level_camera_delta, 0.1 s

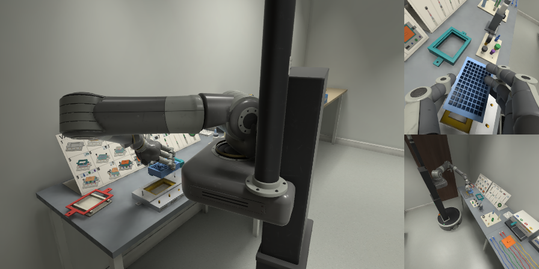R -192 539 1121, 36 71 61, 93 -21 -30, 63, tips 0 -47 176, 30 39 177, 0 39 177, -30 53 178. Base. Camera 1467, 0 34 94, 100 1 0

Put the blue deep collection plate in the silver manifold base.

R487520469499503500487t500506499i500502500m500502500r500488499 B500500500
